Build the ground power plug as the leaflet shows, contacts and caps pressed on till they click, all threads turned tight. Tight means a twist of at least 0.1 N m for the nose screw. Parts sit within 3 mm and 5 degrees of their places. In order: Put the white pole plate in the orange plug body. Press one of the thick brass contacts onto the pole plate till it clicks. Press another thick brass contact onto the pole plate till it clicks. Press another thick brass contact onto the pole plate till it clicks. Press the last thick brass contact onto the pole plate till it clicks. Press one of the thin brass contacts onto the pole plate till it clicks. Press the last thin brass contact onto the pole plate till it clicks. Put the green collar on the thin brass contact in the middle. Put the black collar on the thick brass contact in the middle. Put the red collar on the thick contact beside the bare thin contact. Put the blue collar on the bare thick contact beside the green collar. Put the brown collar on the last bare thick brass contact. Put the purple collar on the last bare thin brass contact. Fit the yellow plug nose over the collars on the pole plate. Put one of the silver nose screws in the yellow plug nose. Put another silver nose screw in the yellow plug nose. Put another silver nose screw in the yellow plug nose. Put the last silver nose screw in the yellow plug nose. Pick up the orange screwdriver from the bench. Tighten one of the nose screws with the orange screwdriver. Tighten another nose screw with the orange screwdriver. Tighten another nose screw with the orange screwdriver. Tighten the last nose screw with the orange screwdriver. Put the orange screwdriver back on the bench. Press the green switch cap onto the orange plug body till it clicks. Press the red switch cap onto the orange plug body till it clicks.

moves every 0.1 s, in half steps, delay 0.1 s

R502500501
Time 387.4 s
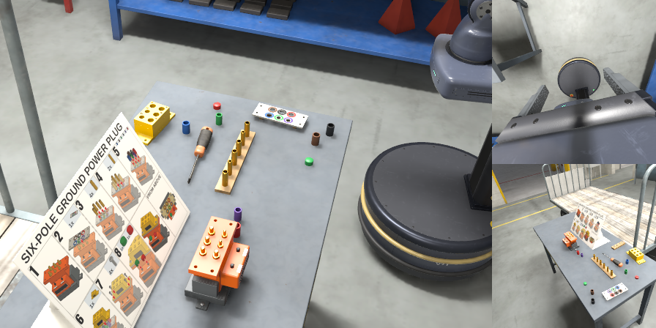C542 R595706697500600500512500599110e673627674

R502494501
R500480500e500482500
R500464500e500464500
R502454501e500456500
R502452501e503458500
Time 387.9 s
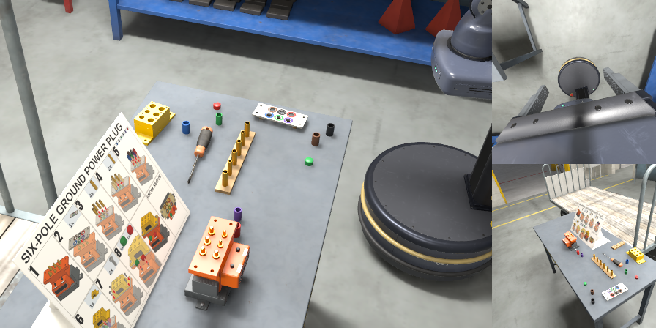C542 R595701697500600500512500599110e674623673

R502456501e500460500
R500468500e497460500
R500484500e497472500
hold
R503500500
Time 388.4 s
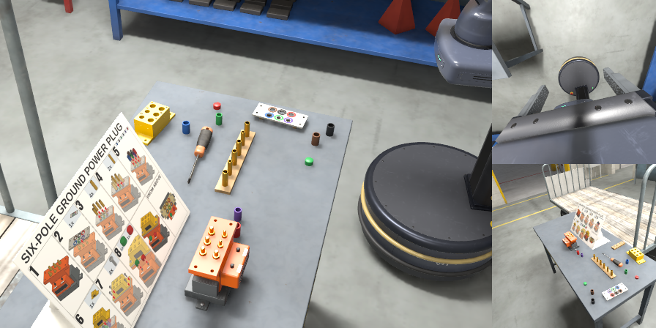C542 R595692697500600500512500599110e673612674

hold
hold
R518498496
R540496490
R570492483
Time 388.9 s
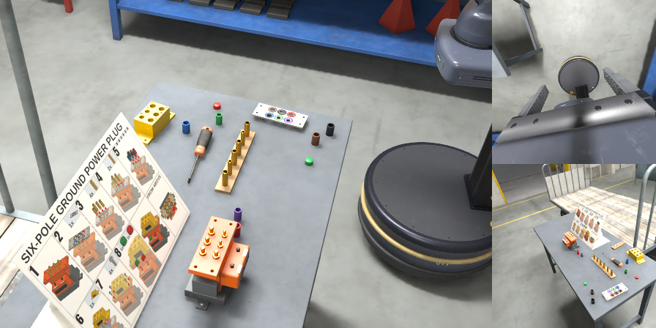C542 R596692696500600500512500599110e675612673

R594492475
R606490472
R610490470
R612492471
R609492471
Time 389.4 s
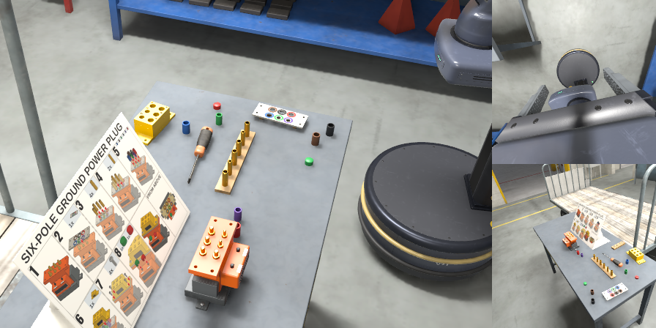C542 R623690688500600500512500599110e699611666

R592494477
R572500481
R544512488
R518520496
R504514501
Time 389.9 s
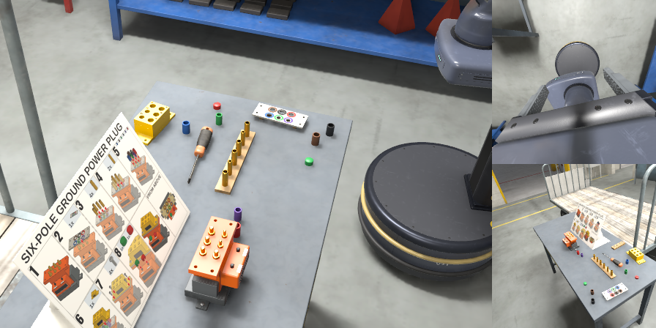C542 R643691682500600500512500599110e722616659

hold
R499500502
hold
hold
hold
R499500502
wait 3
B500501500
R499500502 B501505499
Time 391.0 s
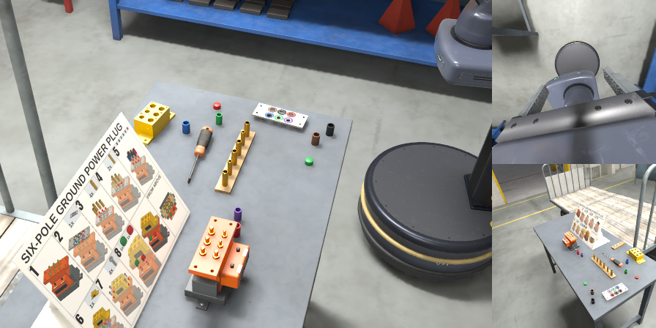C542 R643692683500600500512500599110e722616659

B502512499
B504518498
B505524497
B506530496
B506535496
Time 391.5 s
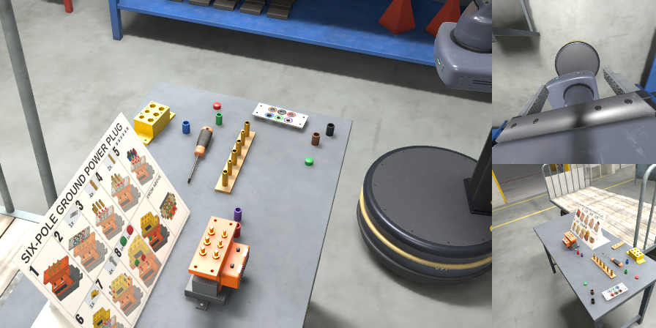C542 R641692678500600500512500599110e720616652

B507540495
B509545494
B510550494
B510554494
B511557493
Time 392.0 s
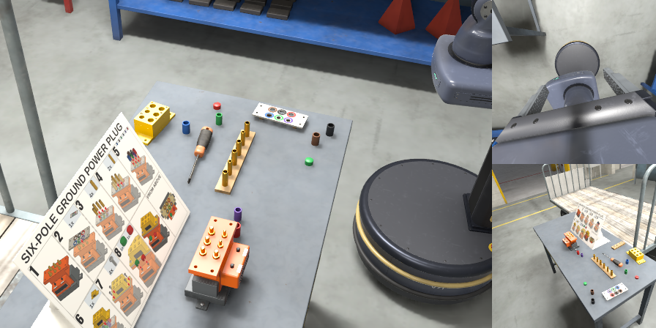C542 R635692658500600500514500599110e712616630

B512562492
B513564492
B513567492
B513569492
B514570491
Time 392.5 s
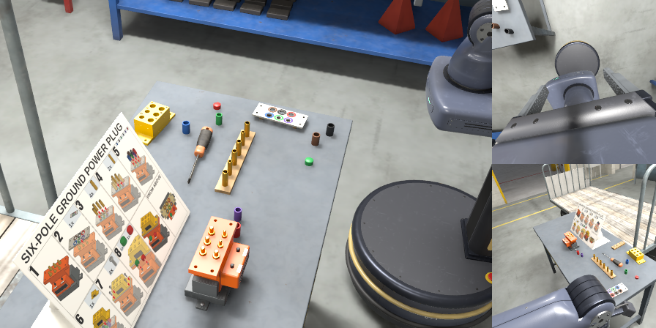C542 R623692624500600500517500599110e701616597

B514570491
B514572491
B514572492
B514570492
B513569491
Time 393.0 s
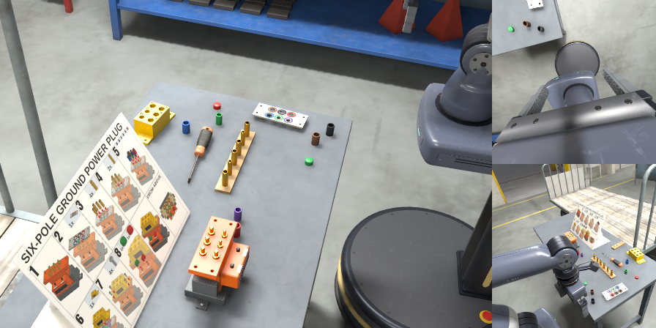C542 R609692589500600500520500598110e686616559

B513568491
B513566492
B512563493
B511560493
B511556493
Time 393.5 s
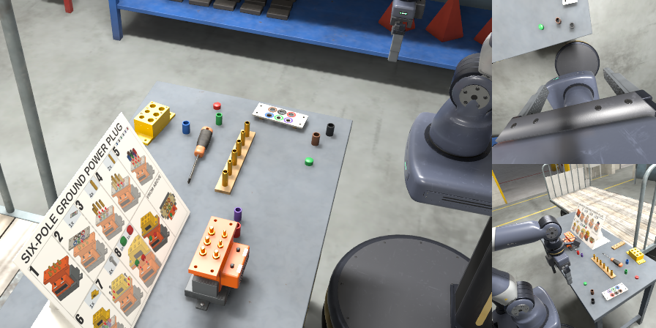C542 R595692556500600500523500597110e671616524

B511552493
B509547494
B508543495
B507538496
B506532496
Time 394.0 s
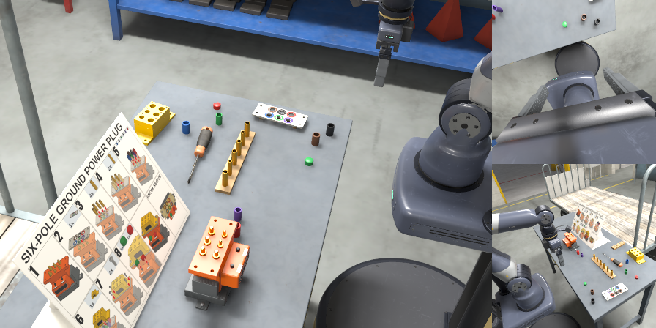C542 R584692532500600500526500597110e659616498

B505527496
B504521497
B503515499
B502509499
B502504499
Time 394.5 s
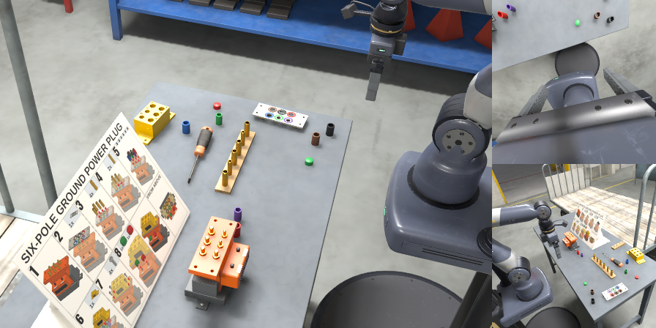C542 R578692520500600500527500596110e653616485

B511501500
B526499500
B539499500
B543500500
B536501500
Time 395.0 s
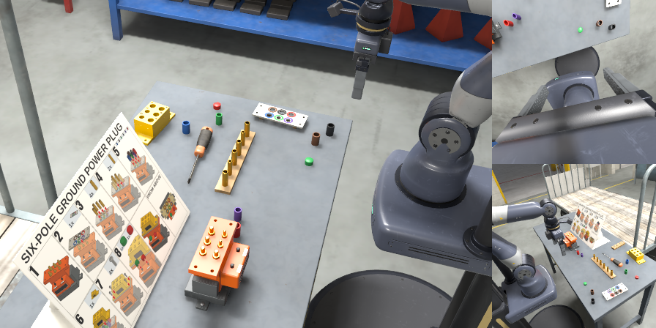C542 R572692522500600500527500596110e643616487

B521500500
hold
hold
hold
hold
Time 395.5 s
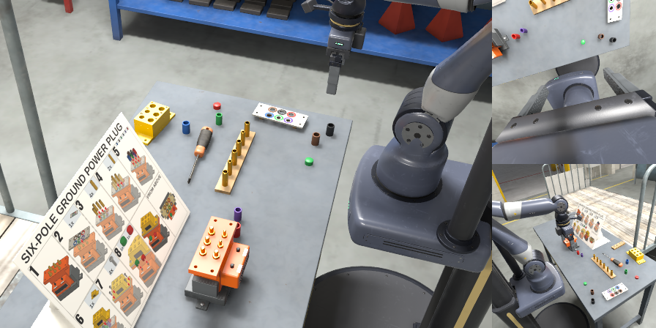C542 R559692525500600500527500596110e633616490

hold
hold
hold
R496512512500500500466
R491526526
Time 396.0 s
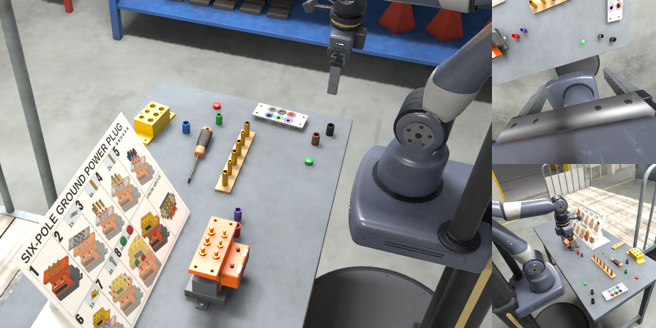C542 R559693525500600500527500596110e633616490

R483544542500502500500
R477562558500504500500
R472572567500504500500
R472574571
R472576571502504501500
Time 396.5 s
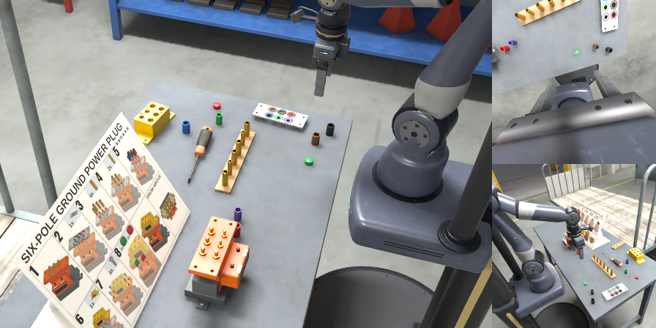C542 R553708539501600499529501596076e617612495

R472576571
R470576573502504501500
R470576573
R472576571502502501500
R472576571502504501500
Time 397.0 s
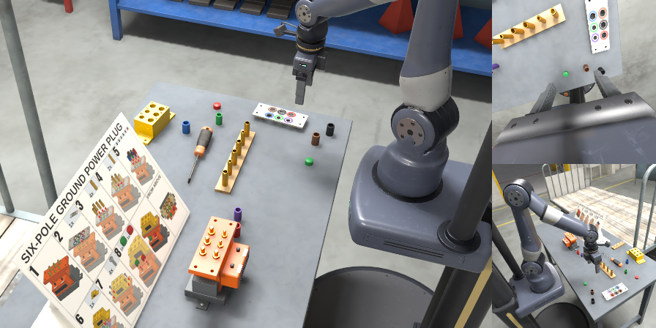C542 R547727557500600499532501595076e593612514

R472576571
R472574571502504501500
R472574571
R471574568502504501500
R476568559
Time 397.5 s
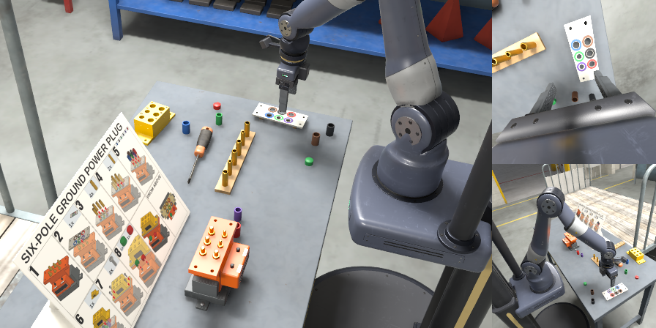C542 R540748576500600499535501594076e575623537

R482558547
R490544527
R496528509
R499514502
hold
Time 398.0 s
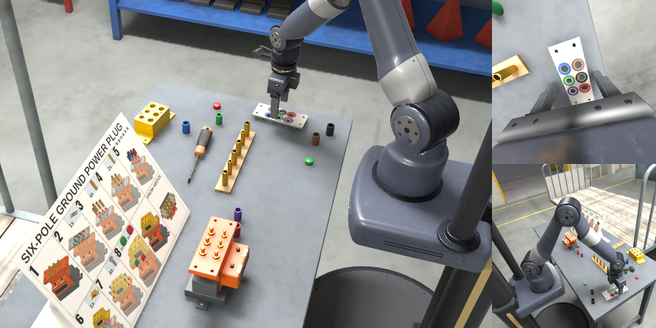C542 R535763587500600500536500593076e566634549

hold
hold
R501498498
hold
R502498497
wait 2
R501498498
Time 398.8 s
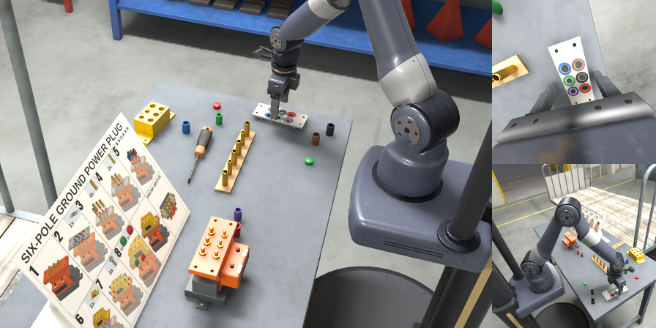C542 R535763586499600500536500593076e566634549

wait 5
R506510499
R510522500500500497500
R509524502
R503520502
R502512501
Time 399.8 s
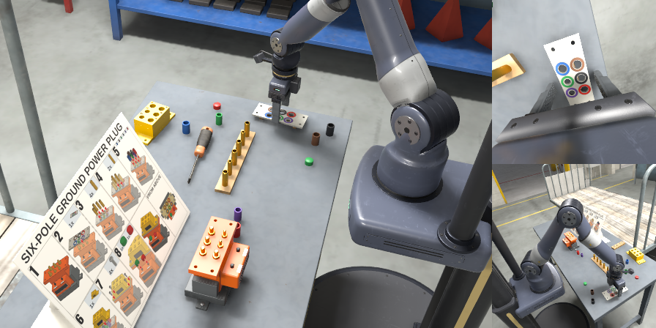C542 R537766586501600500536500593076e565636551

hold
hold
R501498498500500500477
hold
hold
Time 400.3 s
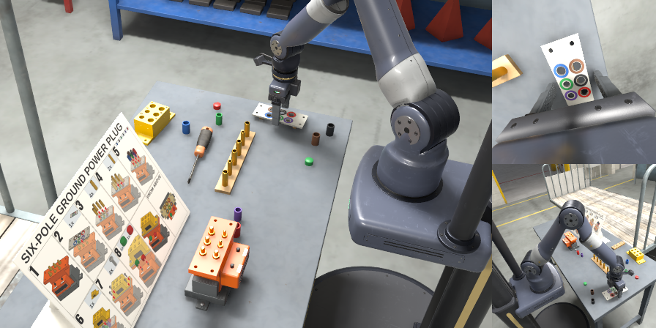C542 R537768586501600500536500593074e565637552

hold
hold
hold
R501500498502500501495
hold
hold
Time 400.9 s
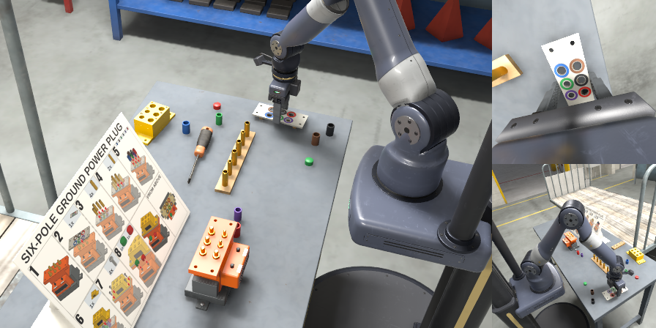C542 R537768586501600500536500593058e565637552

R500500500
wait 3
R500488500
R501476498
R502462494
R500452487498496499500
R495448464500488500500
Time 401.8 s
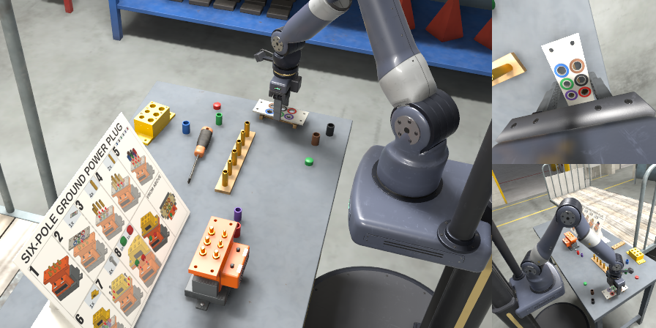C542 R537764586500600501536499593058e567634549

R491452436500478500500
R489456412500472500500
R487460400498468499500
R486466392497466500500
R485474389499464502500
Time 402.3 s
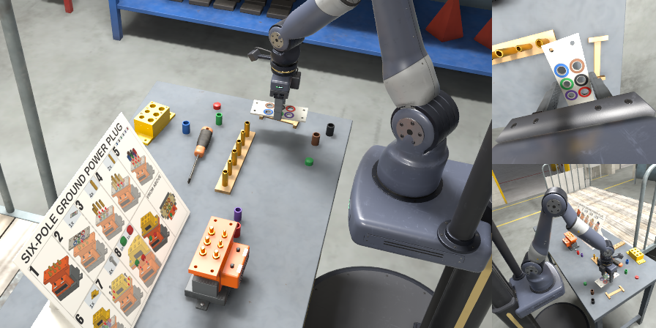C542 R534751568501600501516499599058e571623534

R485478389500464500500
R485480389498464499500
R484480388497462500500
R485480389497464500500
R485480389497464500500
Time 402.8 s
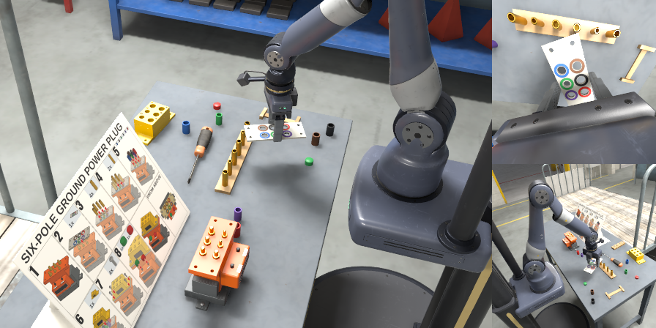C542 R529744538500600501481499598058e574617517

R484480388499464502500
R483478390500464500500
R483478390498464499500
R483480390497464500500
R484480391497464500500
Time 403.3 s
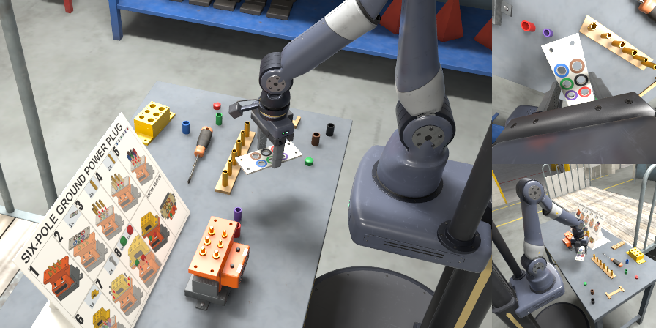C542 R525739510500600501453499588058e578615504

R484478388498464499500
R484478388498464499500
R483480390499464502500
R483482390499462502500
R483482390498464499500
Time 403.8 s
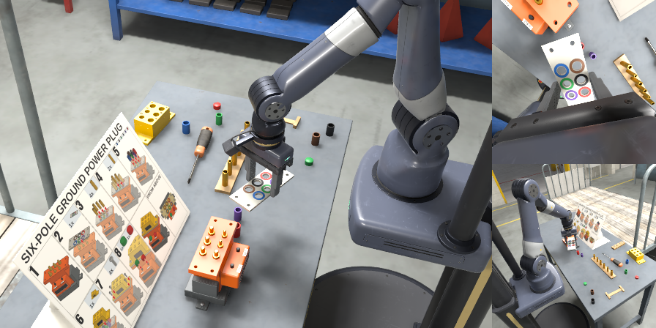C542 R519733477500600501423499564058e578615494

R484484388498464499500
R483488395497466500500
R485490406497468500500
R489496424500474500500
R492502444500482500500
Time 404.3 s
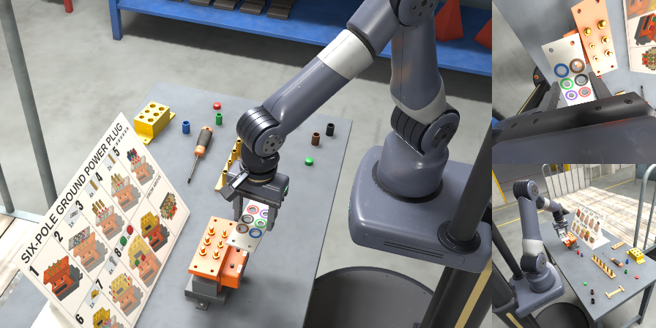C542 R515730448500600501407500536058e572619483

R496510469497490500500
R498518489
R501514498
R502504501500500500500
hold
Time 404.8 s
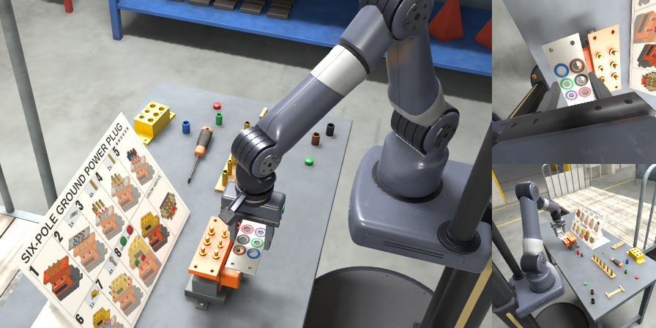C542 R513733440500600500404500527058e569622478

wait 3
R500500503
hold
hold
R502498504
hold
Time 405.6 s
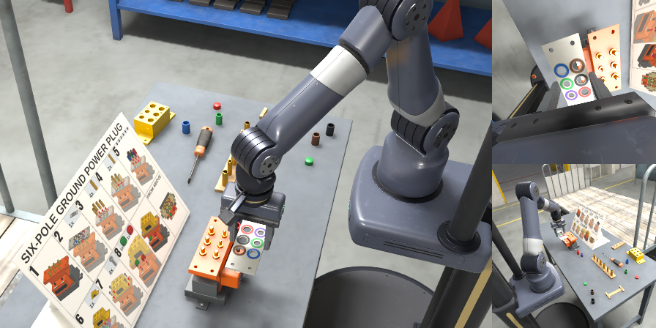C542 R513733440500600500404500527058e569622478

hold
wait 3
R489500504
R474500511
R450498520
R429498524
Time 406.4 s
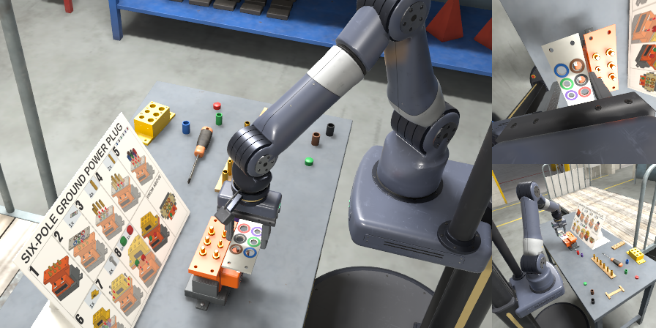C542 R511733441500600500404500527058e567623478

R432504524
R444508521
R470514513
R490516507
R499510502
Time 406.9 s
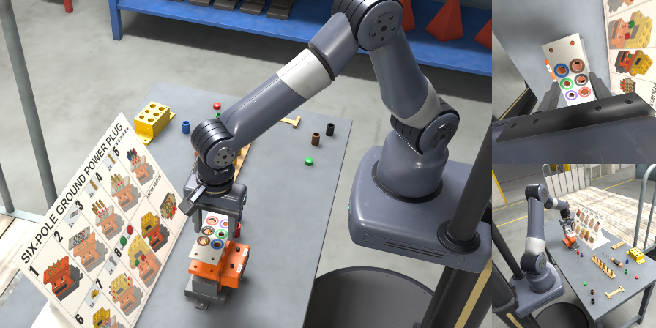C542 R496734447501600500404500527058e558628478

R502502501
hold
R502498501
hold
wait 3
R502508501
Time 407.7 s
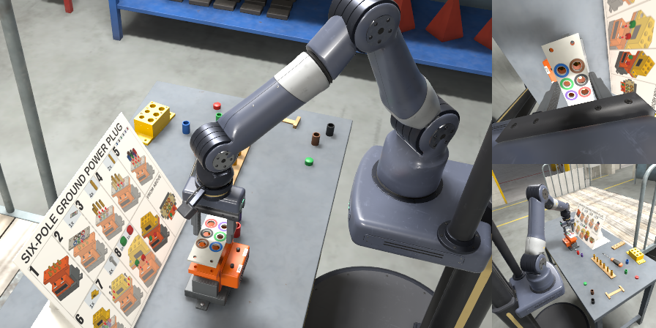C542 R495737447500600500404500527058e557629478

R502516501
R502522501
R503522502
R502518501
R502512501
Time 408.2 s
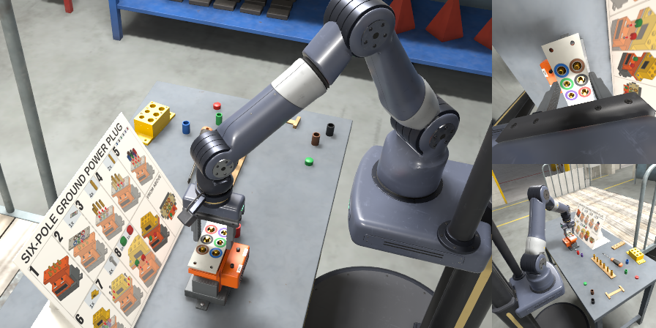C542 R495742447500600500404500527058e555630477

hold
hold
hold
R502500501498500499510
R502500501498500499508
hold
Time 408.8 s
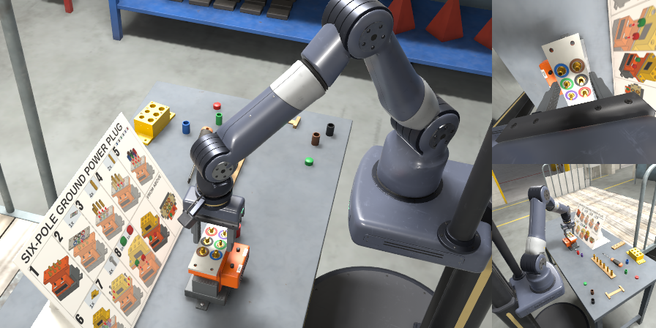C542 R495743447501600500404501527064e554631477

hold
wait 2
R502484501
R502470504
R502460517500504500500
R502460537500508500500
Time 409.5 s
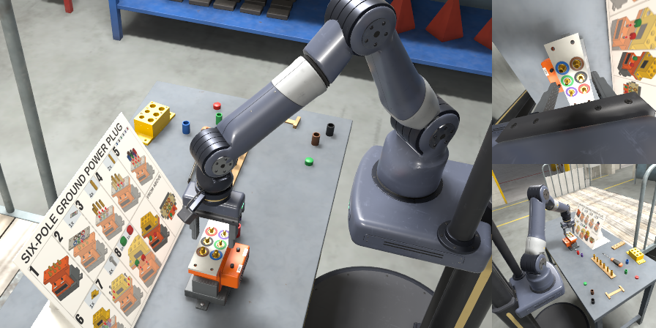C542 R495740447501600500404501527066e555630477

R505468566500514500500
R506482592500520500465
R507500605500522500500
R507516608502524501500
R507526610502524501500
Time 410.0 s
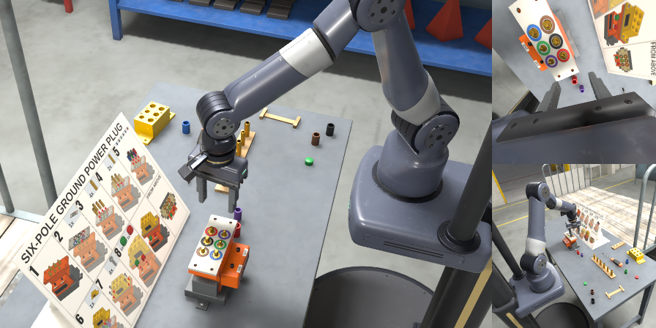C542 R496734466501600499409501541057e560624488

R507530608500522500500
R507532608501522498500
R507532608501524498500
R505530606502524501500
R505528601502522501500
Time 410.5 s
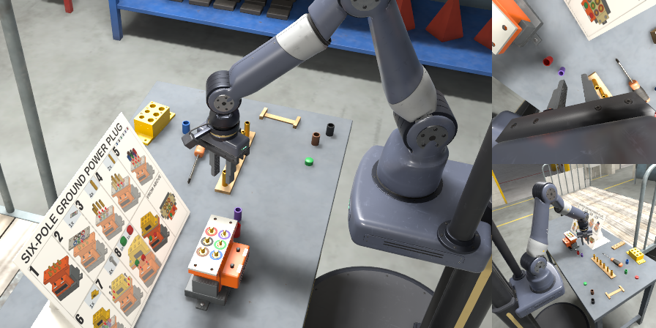C542 R498743498501600499422501562031e558624500

R505528586500518500500
R505528566500514500500
R504526541502508501500
R502524517
R500514503
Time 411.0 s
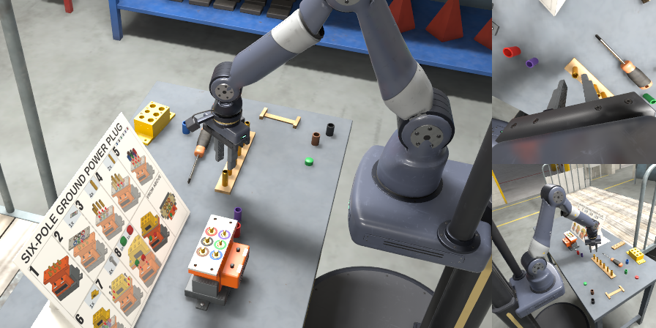C542 R500751516500600499430501572031e554627509

hold
hold
hold
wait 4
R502508501
R502520501
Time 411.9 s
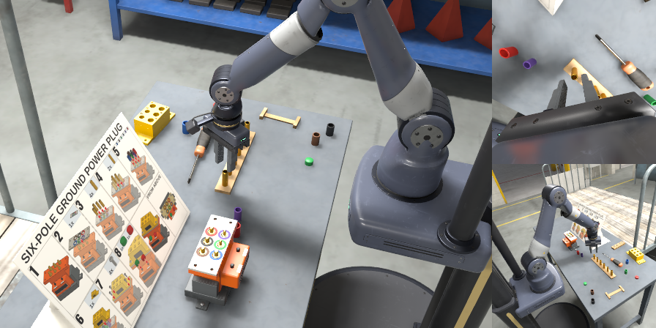C542 R499752516500600500430500572031e552628509

R503534502
R502540504
R500532503
R502520501
hold
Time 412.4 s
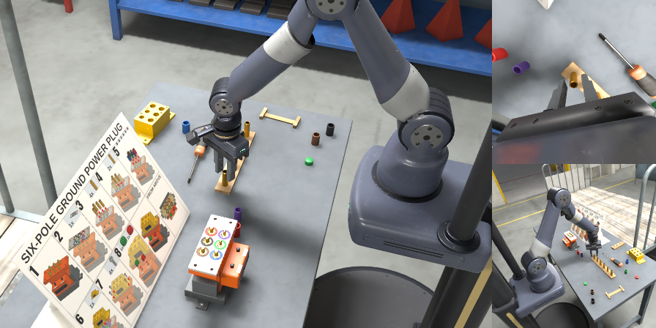C542 R499761517500600500430501572031e547632510

hold
R502498501500500500476
hold
hold
hold
